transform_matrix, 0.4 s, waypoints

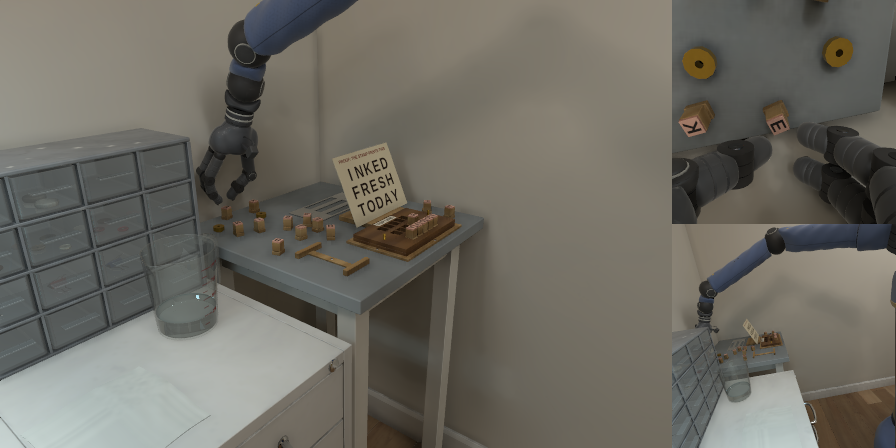R 289 -1211 65, 22 -24 -95, 95 29 15, 18, tips 0 -21 176, 15 19 178, -15 19 178. Base. Camera 445 -89 409, -34 -87 -36, -93 37 -1
matrix: -0.241 0.945 0.221 0.289 0.927 0.291 -0.236 -1.211 -0.287 0.148 -0.946 0.065; gripper: 0.018; thumb: 0.000 -0.021 0.176; index: 0.015 0.019 0.178; middle: -0.015 0.019 0.178
base: 0.000 0.000 0.000

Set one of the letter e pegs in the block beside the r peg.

matrix: -0.243 0.945 0.220 0.289 0.923 0.295 -0.248 -1.215 -0.299 0.142 -0.943 0.063; thumb: 0.000 -0.020 0.177; middle: -0.015 0.018 0.178
